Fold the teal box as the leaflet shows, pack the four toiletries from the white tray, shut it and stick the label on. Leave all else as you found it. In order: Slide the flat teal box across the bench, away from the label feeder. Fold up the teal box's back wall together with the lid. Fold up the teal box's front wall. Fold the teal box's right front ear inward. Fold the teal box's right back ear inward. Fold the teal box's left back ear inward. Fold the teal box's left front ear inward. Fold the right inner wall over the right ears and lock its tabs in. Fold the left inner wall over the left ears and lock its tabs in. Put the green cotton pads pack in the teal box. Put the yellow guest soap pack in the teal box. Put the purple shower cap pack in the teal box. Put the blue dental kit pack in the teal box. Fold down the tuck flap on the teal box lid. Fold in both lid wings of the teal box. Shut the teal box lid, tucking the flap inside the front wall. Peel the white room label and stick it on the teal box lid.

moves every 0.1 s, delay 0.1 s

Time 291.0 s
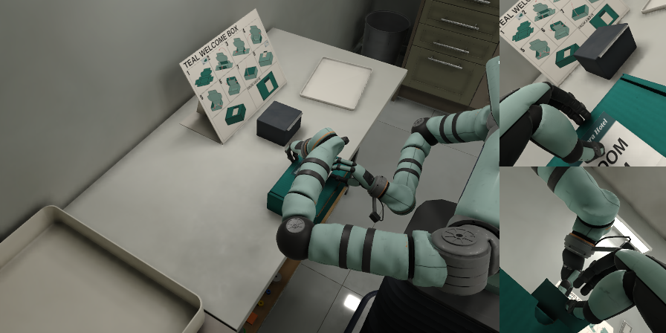C547 R554723456414532539471405514017t512525604i518555606m503555605e634726502 L533728471508599512569504427029t510481604i518441605m504438605e521687378

L497510500t499486496m500505500
R502499500 L498507499t501498500m499503501
R505499499 L497506499t501508503m499500503
R504499499 L496506499t501513504m499498504
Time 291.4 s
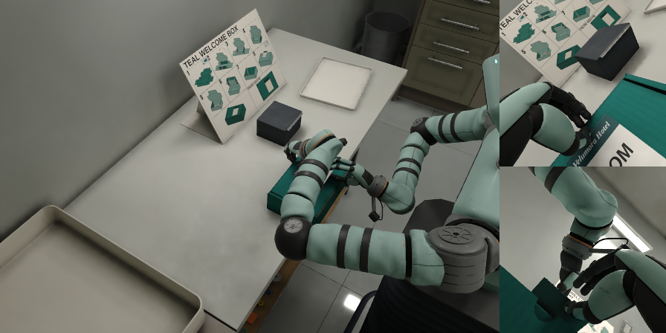C547 R554723457414533539470405514019t512524605i518555606m503555605e634726502 L531729472506599514568506427007t509463600i518441605m504446602e521688378

R503499500 L496506500t502515504m499496504
R503500501 L496506501t502518505m499495504
R503500501 L496506502t503519505m499496502
R504500501 L497507502t502520504m500498499
